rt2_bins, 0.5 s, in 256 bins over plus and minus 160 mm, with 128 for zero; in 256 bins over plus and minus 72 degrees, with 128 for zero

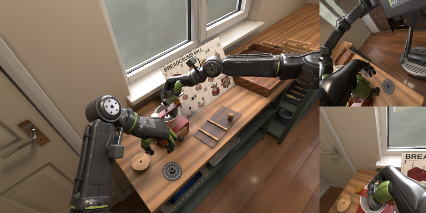R 666 -104 216, 0 71 -70, 100 0 0, 7, tips 16 31 124, 15 63 125, 7 44 67, -10 41 60, -21 41 55. L 497 63 226, 1 0 -100, 46 89 0, 39, tips 14 -20 125, 24 -73 126, 6 -74 125, -10 -40 66, -21 -39 59. Base. Camera 236 195 682, 62 -38 -69, -62 -77 -13

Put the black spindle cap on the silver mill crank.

0 127 128 127 128 128 128 254 128 128 128 128 128 128 128 128 128 128 128 128 128 128 127 128 128 128 128 128 128 152 128 128 128 128 128 128 128 128 128 128 128 128 128 128 128 128 128 128
